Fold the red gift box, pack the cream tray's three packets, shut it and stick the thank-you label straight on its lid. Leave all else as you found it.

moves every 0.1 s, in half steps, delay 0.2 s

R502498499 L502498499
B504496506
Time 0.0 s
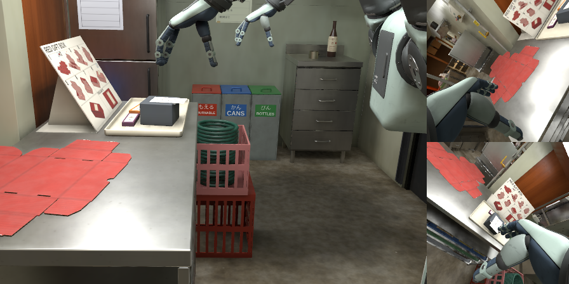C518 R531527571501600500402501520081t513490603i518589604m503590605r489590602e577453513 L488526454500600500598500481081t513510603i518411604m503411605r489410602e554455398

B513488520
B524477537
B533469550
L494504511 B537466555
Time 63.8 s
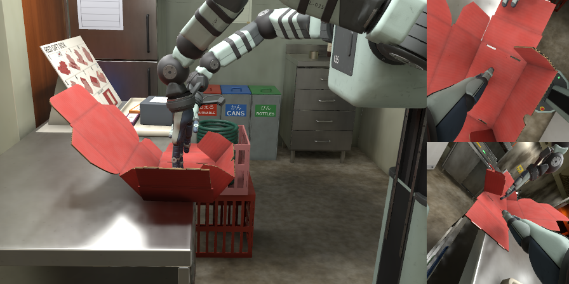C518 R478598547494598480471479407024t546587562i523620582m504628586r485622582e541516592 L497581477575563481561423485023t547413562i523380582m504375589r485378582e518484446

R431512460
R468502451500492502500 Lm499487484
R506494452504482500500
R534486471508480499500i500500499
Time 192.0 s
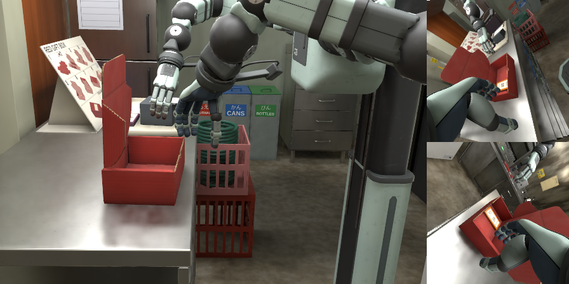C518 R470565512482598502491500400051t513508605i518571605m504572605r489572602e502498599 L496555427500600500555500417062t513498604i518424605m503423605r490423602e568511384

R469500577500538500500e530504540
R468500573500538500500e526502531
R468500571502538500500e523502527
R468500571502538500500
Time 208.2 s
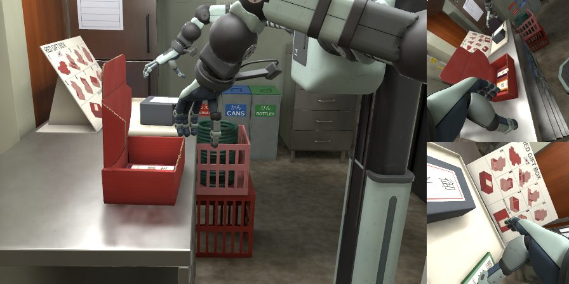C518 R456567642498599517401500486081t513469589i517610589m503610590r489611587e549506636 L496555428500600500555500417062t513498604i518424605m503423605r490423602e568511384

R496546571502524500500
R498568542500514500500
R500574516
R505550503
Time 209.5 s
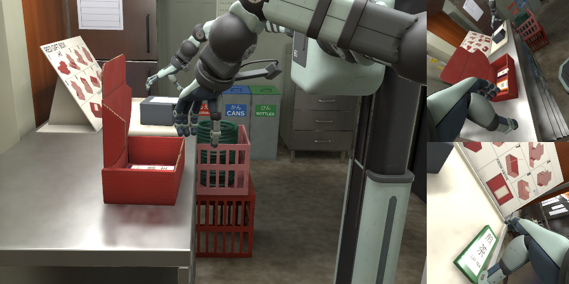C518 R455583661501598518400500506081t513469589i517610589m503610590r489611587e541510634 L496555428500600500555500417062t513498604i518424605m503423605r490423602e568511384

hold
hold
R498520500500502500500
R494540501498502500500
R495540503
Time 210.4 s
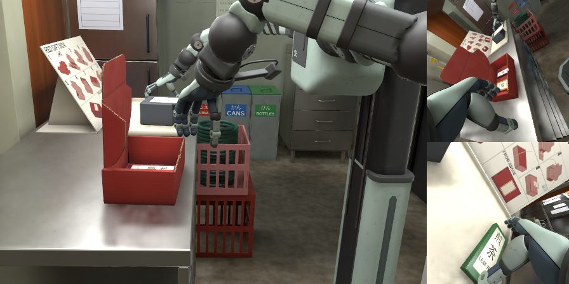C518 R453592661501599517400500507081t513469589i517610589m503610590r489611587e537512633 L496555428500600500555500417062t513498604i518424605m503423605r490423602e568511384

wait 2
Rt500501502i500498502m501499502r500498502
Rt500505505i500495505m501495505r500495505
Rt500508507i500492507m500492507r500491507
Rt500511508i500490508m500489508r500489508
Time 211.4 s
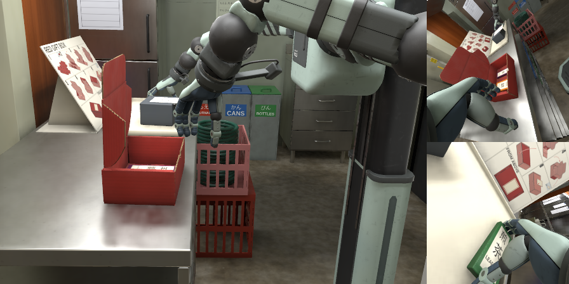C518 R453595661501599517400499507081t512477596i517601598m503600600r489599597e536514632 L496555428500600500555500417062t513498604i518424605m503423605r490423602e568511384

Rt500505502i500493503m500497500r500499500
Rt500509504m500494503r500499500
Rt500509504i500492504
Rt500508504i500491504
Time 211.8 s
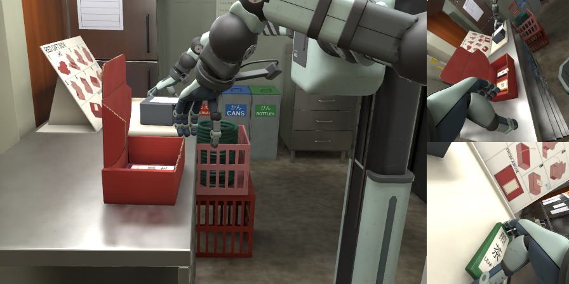C518 R453595661501599517400500507081t513477596i517600598m503600598r489598598e536514632 L496555428500600500555500417062t513498604i518424605m503423605r490423602e568511384

R502502500t499509504m500495502
R502496500t499510504i500490504
R502464500 L505500503
R500426500t500511504i500489504m500494501r501498501 L507498504
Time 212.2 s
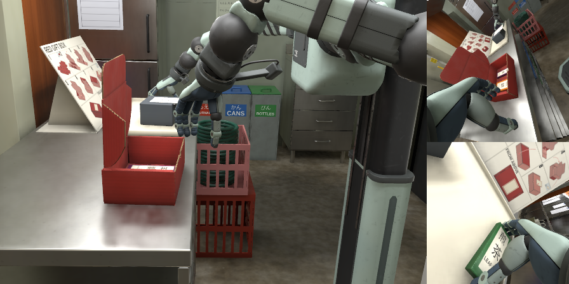C518 R454594661501599517400500507081t513479598i517599599m503598601r489598597e536514632 L496555428500600500555500417062t513498604i518424605m503423605r490423602e568511384

R502404500t500512505m500493502
R505404495t499513505i500488505
R505412476500494500500t499514505m500493502r500497501
R506426455500486500500t499516505
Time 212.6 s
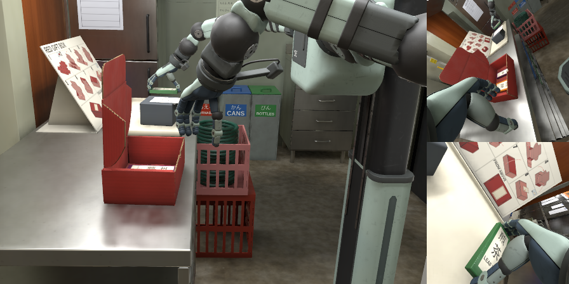C518 R454579661501599517400500507081t513480598i517598599m504597601r490598598e540509634 L497555428500600500555500417062t513498604i518424605m503423605r490423602e568512384

R512454427500478498500 L502500500
R517482406500472498500
R519494397500468500500
R518496395500466500500
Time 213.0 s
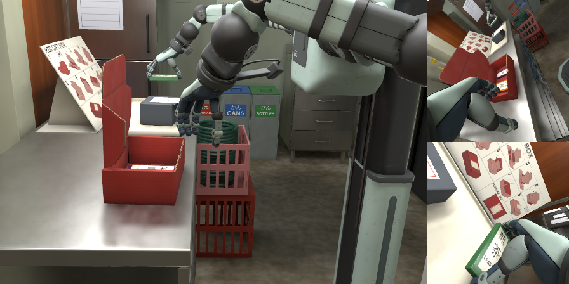C518 R455566649499599517400500495081t513480598i517599599m504598601r490597598e546505636 L497555428500600500555500417062t513498604i518424605m503423605r490423602e568512384

R518498395500466500500
R516500395498466500500
R516500395498468500500
R518498395500468500500
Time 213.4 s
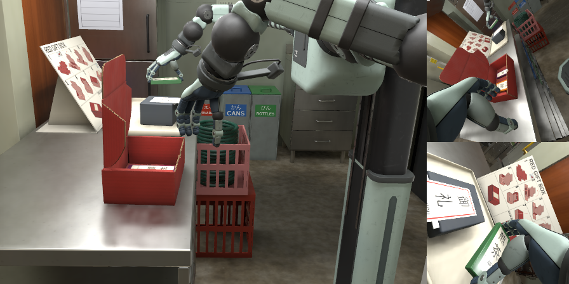C518 R459566626495598517405500470081t513481598i517599599m504598601r490597598e550506637 L497555428500600500555500417062t513498604i518424605m503423605r490423602e568512384

R518498395500466498500e483500496 Le498496500
R518498395498466499500
R518500395498466500500
R517498397500468500500
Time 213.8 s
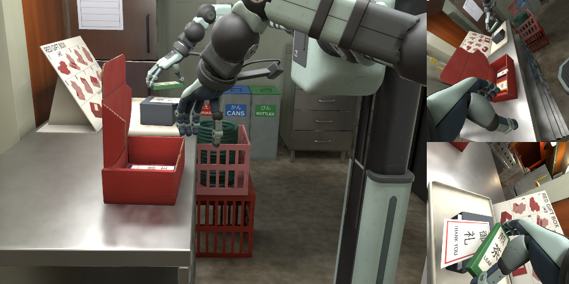C518 R462566603491599515415500447081t513481598i517599599m504598601r490597598e548506636 L497555428500600500555500417062t513498604i518424605m503423605r490423602e568511384

R517498397500468500500t498514505m500492502
R517498397500468500500
R519500397500466500500e447494478
R519498397498466500500
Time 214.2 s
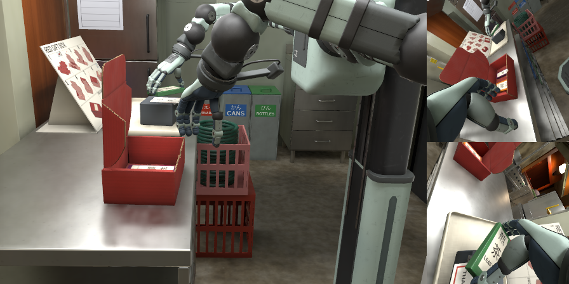C518 R465566580488598512431500428081t513480598i517599599m504597601r490597598e541504634 L497555428500600500555500417062t513498604i518424605m503423605r490423602e568511384

R519500397498468500500
R517500397500468500500i500490504
R517498397500466500500
R517498397500466500500
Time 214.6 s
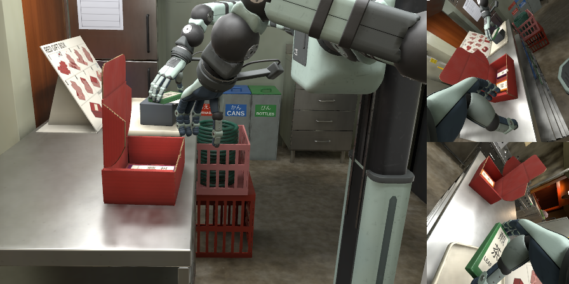C518 R469566554485599508454500411081t512480598i518598599m504597601r490597598e526501626 L497555428500600500555500417062t513498604i518424605m503423605r490423602e568511384

R517498397498468500500e438494445
R517498397498468500500e438500439
R515498400500468500500e438502428
R513500398500472500500
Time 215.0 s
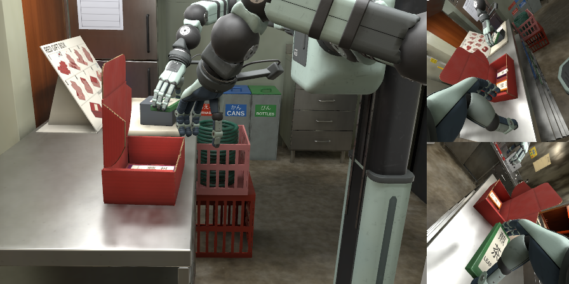C518 R472566534484599504474500403081t512480598i518598599m504597601r490597598e515499617 L497555428500600500555500417062t513498604i518424605m503423605r490423602e568511384

R509504397500478500500
R503506399500484500500t501515505r500497501
R496508398498490500500
R492510399499494502500e465510404
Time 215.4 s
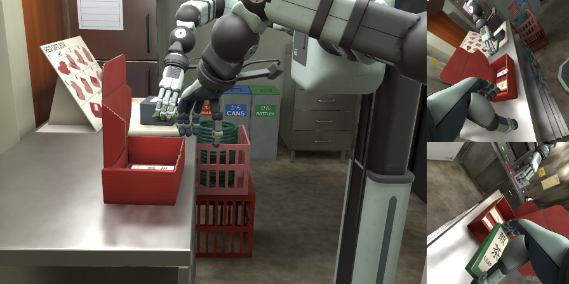C518 R474567508484599502495501400081t512480598i518598599m504597601r490597598e500499595 L497555428500600500555500417062t513498604i518424605m503423605r490423602e569511384

R489510400e471518404
R487510400
R487512400t498515505i500491504
R490512406
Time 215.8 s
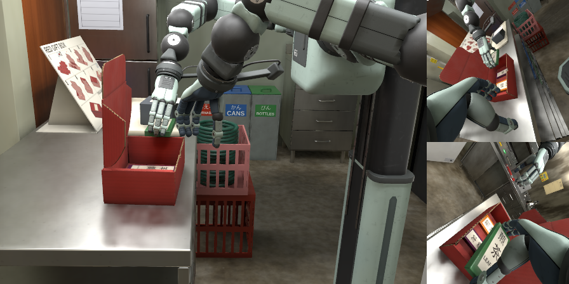C518 R472569488483599501497500400081t514480598i518598599m504597601r489597598e494501580 L497555428500600500556500417062t513498604i518424605m503423605r490423602e569511384

R495506444
R500500484
hold
hold
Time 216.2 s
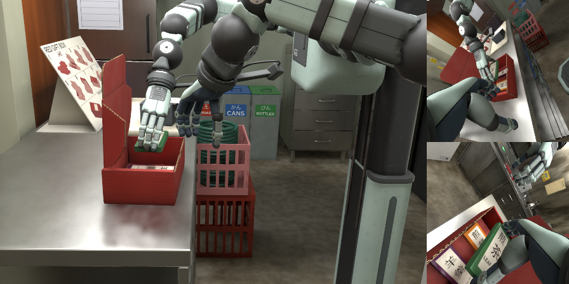C518 R469572472483599501497501400081t513480598i518599599m504597601r489597598e493502561 L497555427500600500556500417062t513498604i518424605m503423605r490423602e569511384

hold
hold
R502498501
R501498504 L503500503
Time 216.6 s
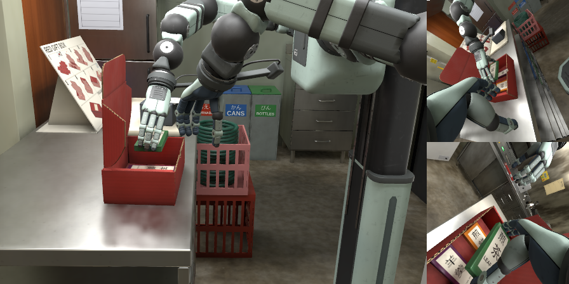C518 R469572472483599500497500400081t513480598i518599599m504597601r489597598e493502561 L497555428500600500555500417062t513498604i518424605m503423605r490423602e568511384

R501498506
hold
hold
hold
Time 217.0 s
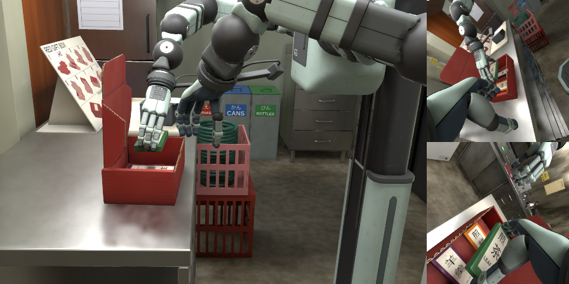C518 R469572473483599501497500400081t513480598i518599599m504597601r489597598e493502561 L497555428500600500555500417062t513498604i518424605m503423605r490423602e569511384

R498536500
R496574499t497515505i500491503r501497501e497552486
R496580499e501556485
R496566501e501548485
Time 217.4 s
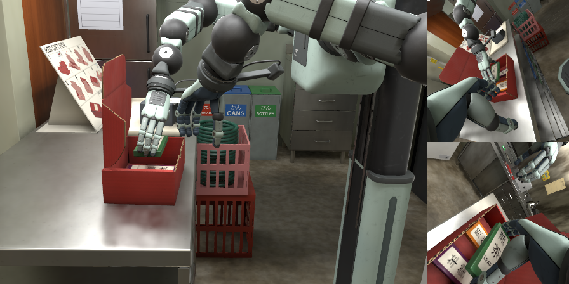C518 R469577472483599501497500400081t513480598i518599599m504597601r489597598e493504560 L497555428500600500555500417062t513498604i518424605m503423605r490423602e569511384

R499548502e502536489
R502534501t500512505i500494503m500494502e502524491
R505516503t500504502i500498501m500498501r500499500
Rt501500500i500501500m500501500r499500500
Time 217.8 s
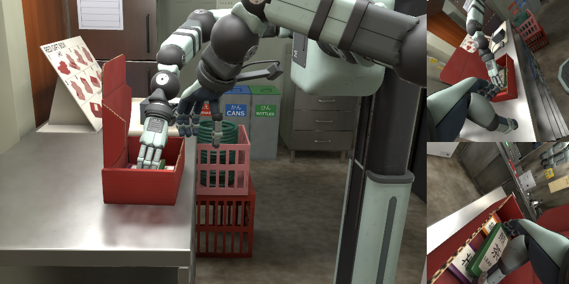C518 R468591472483599501497500400081t512480598i518598599m504597601r490597598e493514558 L497555428500600500555500417062t513498604i518424605m503423605r490423602e568512384

Rt499500499m500501499r500501500
R503506503t500499499i500500499r500501500
Ri500500499m500500499r501501499
Rt500497498i500502498m500502498r501502498
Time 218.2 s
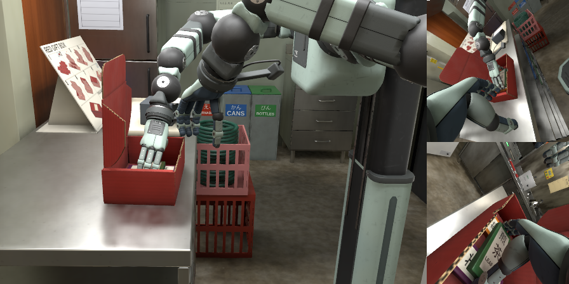C518 R468591472483598500497500400081t511479597i517601598m504600601r489599597e493515558 L497555428500600500555500417062t513498604i518424605m503423605r490423602e568511384

R502502501t500495497i500504497m500506495r500504496
Rt501495496m500506495r500505496
Rt501496496i500501499m500503497r500503498
Rt502498497
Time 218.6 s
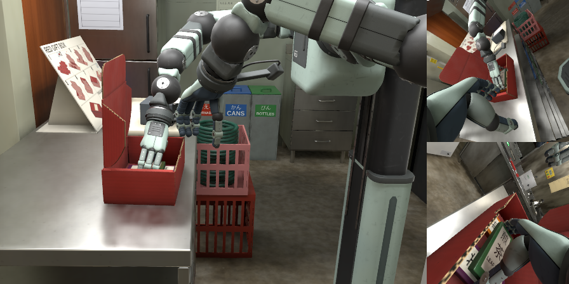C518 R468592472483599501497500400081t511474594i517605595m504605596r490603593e493516558 L497555428500600500555500417062t513498604i518424605m503423605r490423602e568512384

Rt501501501i500499501m500499501
hold
Rt500503503
hold
R502494501
R502470501
R505440503
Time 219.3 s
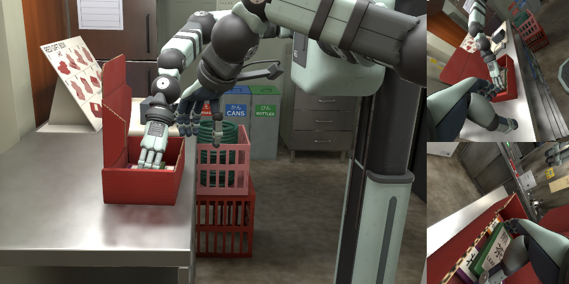C518 R468592472483599501497500400081t513474594i517604595m504605596r490605593e493516558 L497555428500600500555500417062t513498604i518424605m503423605r490423602e568512384

R509418504
R513408511t500501500i500496502m500497501r499499501
R515418536t500504503i500492505m500494504r499495504e501452539
R517438564t500508505i500490507m500491506r500492506e503468563
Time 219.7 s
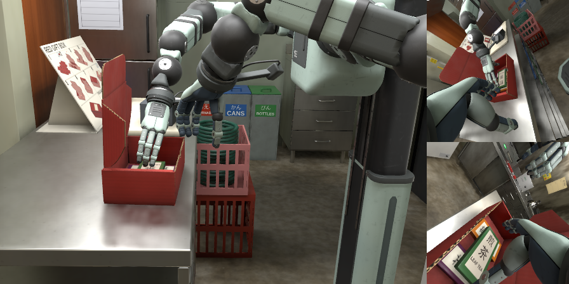C518 R469576473483598500497500400081t513475595i517603596m504604596r490604593e493505561 L497555428500600500555500417062t513498604i518424605m503423605r490423602e568512384

R516464587t500510506i500489507m500489507r500489507e507480583
R515484597t500509505i500488506m500489506r500489506e513492587
R513492600i500488504m500488504r500488504
R515494599t500505503i500488502m500488502r500489502
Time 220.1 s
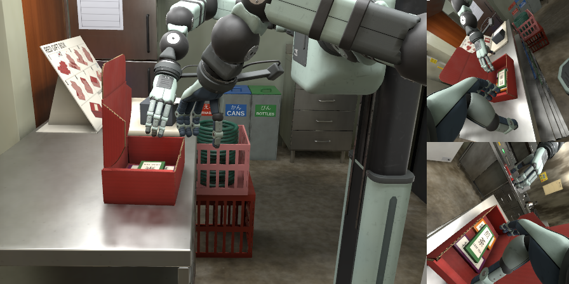C518 R472567490482598500497500400081t512484600i517591603m504593604r489594600e494500579 L497555428500600500555500417062t513498604i518424605m503423605r490423602e568511384

R517496599t500505502i500489500m500489500r500489501
R515496591t500508503i500497500m500496500r500495500
R509496557t500510502i501497500m500496500r500496500e523502546
Rt500511501m500497500r500496500e506510515
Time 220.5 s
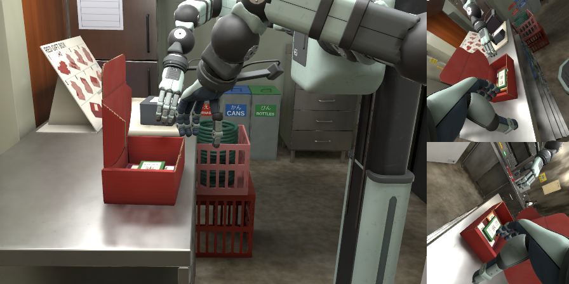C518 R475566508482598500497500400077t512489603i517578605m504580605r489582602e499498594 L497555428500600500555500417062t513498604i518424605m503423605r490423602e569511384

Rt500502501i500498500m500498500
Rt500506502i500494500m500496500
R502500501t500500499i500500499m500499500
Rt500501499i500501500
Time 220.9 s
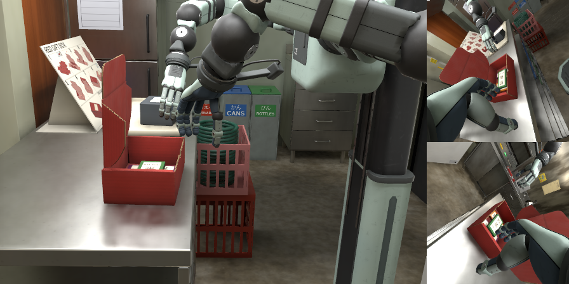C518 R475566513482598501497500400067t512498605i518576606m504578605r490577602e502499600 L497555428500600500555500417062t513498604i518424605m503423605r490423602e569510384

hold
Rt500501499
Rt500504501i500497500m500498500 B497503500
Rt500512501i500492500m500496500 B489512500
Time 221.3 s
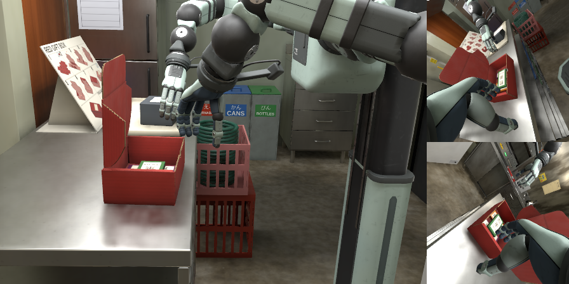C518 R475566513483598501497500400065t512499605i518577606m504577605r490577602e502499600 L497555428500600500555500417062t513498604i518424605m503423605r490423602e569510384

Rt500501500i500501500m499500500 B478524500
Rt500505500i500499500m500499500 B471532500
Rt500496499i500505500m500502500 B469534500
B474529500
